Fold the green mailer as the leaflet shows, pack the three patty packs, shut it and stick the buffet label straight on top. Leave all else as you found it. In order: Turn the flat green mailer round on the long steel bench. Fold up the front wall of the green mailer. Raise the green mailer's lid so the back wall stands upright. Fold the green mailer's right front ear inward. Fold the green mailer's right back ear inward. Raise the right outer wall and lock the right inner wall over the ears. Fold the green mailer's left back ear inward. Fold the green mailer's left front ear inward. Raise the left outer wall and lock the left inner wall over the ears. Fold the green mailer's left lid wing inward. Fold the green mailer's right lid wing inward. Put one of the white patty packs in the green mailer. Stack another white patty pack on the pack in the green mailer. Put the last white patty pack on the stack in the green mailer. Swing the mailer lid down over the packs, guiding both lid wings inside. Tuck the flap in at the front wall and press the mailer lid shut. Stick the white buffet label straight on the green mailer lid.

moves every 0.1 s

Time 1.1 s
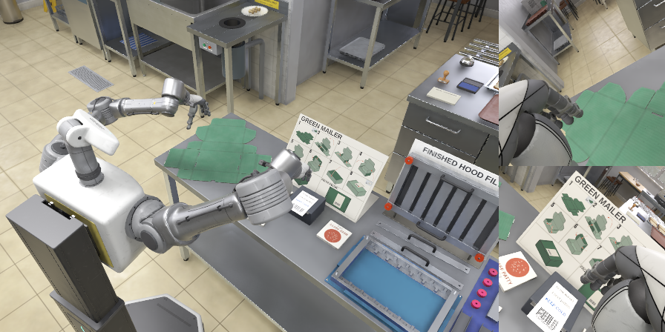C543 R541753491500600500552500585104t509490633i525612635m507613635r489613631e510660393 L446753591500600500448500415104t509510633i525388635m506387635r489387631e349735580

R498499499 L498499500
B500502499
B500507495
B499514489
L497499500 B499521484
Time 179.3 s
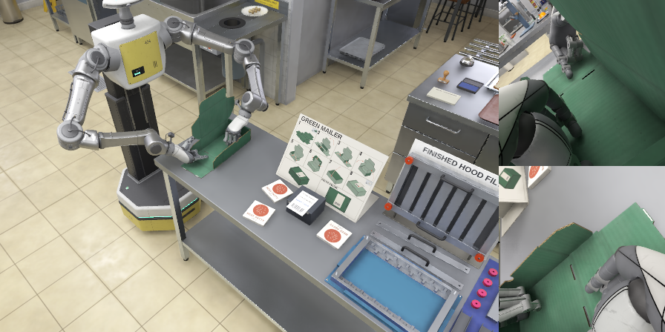C543 R441803602558519579552566446067t509493634i513604636m507547580r490546575e313758569 L479814626495600494563508577017t516472620i517423624m507453580r489457571e493742727

R484506473496498503500t500503500i499510496r500498498e494466488 Lt497514506
R490503478492495501500t502509500i503502498r500498497 Lt497514506i498494502
R495500483489493498500t502512500i503497499r500498497 Lt497515506
R500496488487491496500t502511500i503493499
R502493492486490496500t502510497i501490500
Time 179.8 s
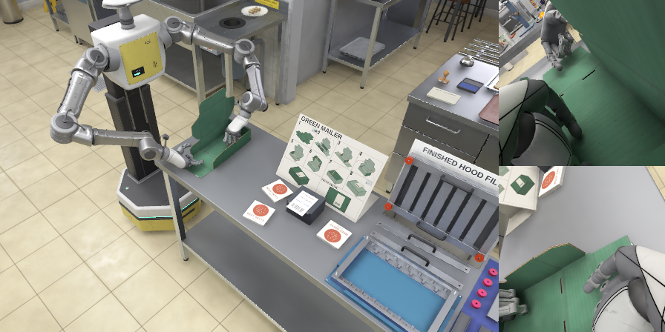C543 R437802593550531581562553442052t511505634i516599635m507547580r489543571e313744564 L479814626494600494563508577019t516474620i517423624m507453580r489457571e493742727

R502492493486490496500i500490496 Lt497514506i499495502
R501492493486490495500t501506495i500494497 Lt497515506
R501492494486489494500i500495495
R502492495486489495500t500504499i500496500
R502492495486490495500t500499500i500500499
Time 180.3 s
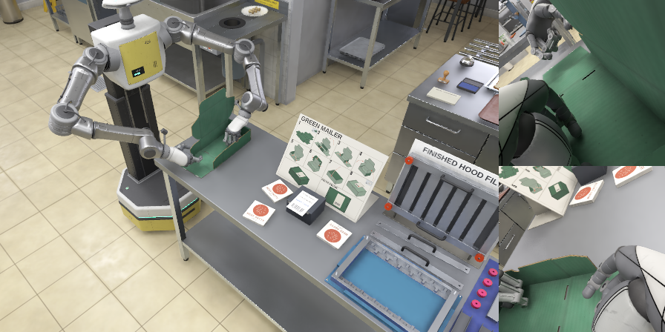C543 R437798590540545580576533444038t513513629i516589631m507547580r489543571e318731561 L479814626495600494563508578020t516474620i517423624m507453580r489457571e493742727

R501492496486490495500t500499500i500500499 Lt497515506i499496502
R500492497485489494500t500499499
R500492498486489494500e503488499 Lt497516506
R500492499486489495500
R500492499486490495500
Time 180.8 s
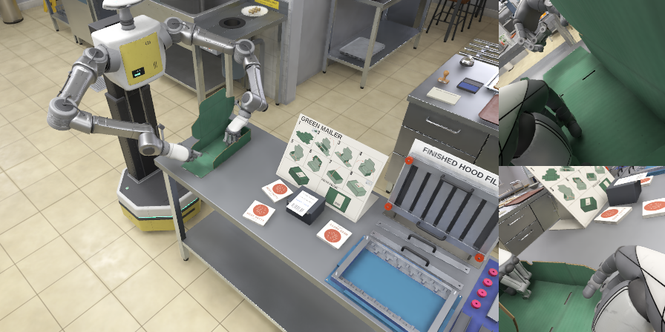C543 R436794588531561573588511453039t513513628i516589630m507547580r489543571e319724560 L479814626495600494563508578020t516474620i517423624m507453580r489457571e493742727

R500492499486490494500
R499495500488491495500
R500497500493494497500 Lt497516506
hold
hold
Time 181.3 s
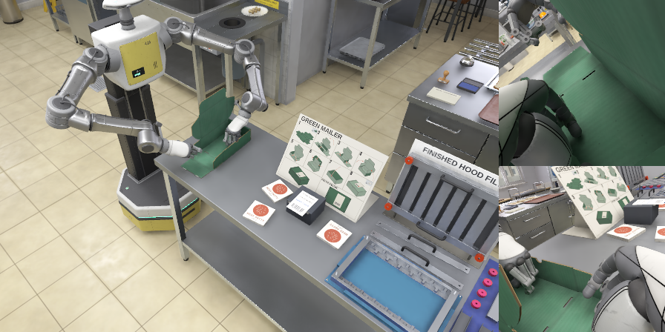C543 R435792588527570566593497464039t513513628i516589630m507547580r489543571e318722560 L479814626494600494563508578020t516474620i517423624m507453580r489457571e493742727

Lt497517506i499496501
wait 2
R502501501 Li499497501
hold
R502501501
hold
Li499498501
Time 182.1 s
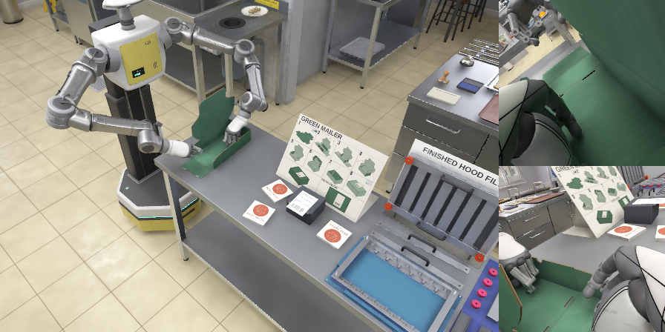C543 R436792588527570566593498464039t513513628i516589630m507547580r489543571e319722560 L479814626495600494563508578020t516474620i517422624m507453580r489457571e493742727

Lt497516506
R498503501497496499500
R494506502493490496500 L502519503
R491507502490486493500 L501519503
R490507503490485493500 L501519504
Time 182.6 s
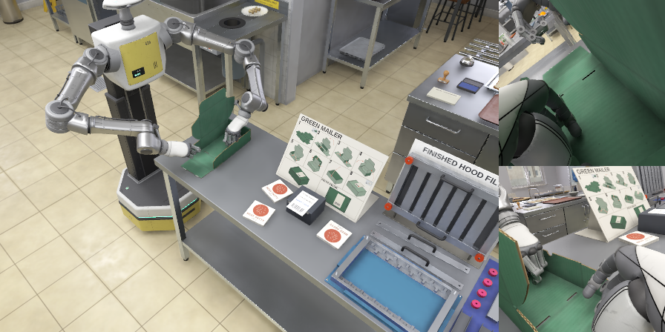C543 R432794588523575562597488478039t513513628i516589630m507547580r489543571e315727561 L479814626495600494563508578020t516474620i517423624m507453580r489457571e493742727

R490507503490484493500 Lt497515506i499499501
R491507503490484493500
R491507503490484493500
R492506503490484493500
R492506503490485493500
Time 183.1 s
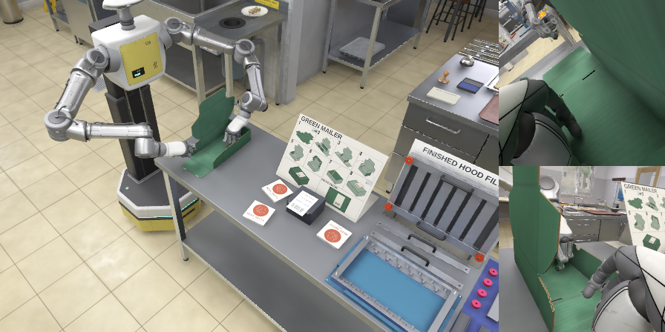C543 R427798589517583553596474509039t513513628i516589630m507547580r489543571e311739563 L479814626495600494563508577020t516474620i517423624m507453580r489457571e493742727

R492506503490485493500e499510503
R492506503489485493500 Lt497514506
R493506503489484493500
R493506503490484493500 Li500500501
R494505503490485493500
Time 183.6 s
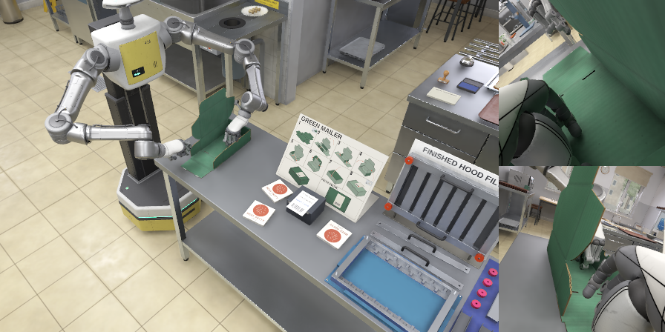C543 R422801590516589542587467537039t513513628i516589630m507547580r489543571e310744564 L479814626495600494563508577020t516474620i517423624m507453580r489457571e493742727

R494505503490485493500
R493505503490485494500 Lt497513507
R493504503490485494500
R494504504490485494500
R498504507491486494500e506502500
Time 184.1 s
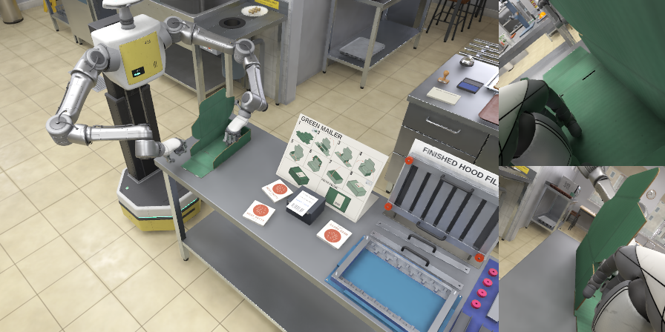C543 R418803591518594529566466567039t513513628i516589630m507547580r489543571e310747565 L479814626495600494563508577020t516474620i517422624m507453580r489457571e493742727

R503505509493489495500e510501499 Li500501500
R511506513495493497500e513505500
R518507516498496499500e517509501
R524505507500497500500e525509501
R528503493500497500500e531507501
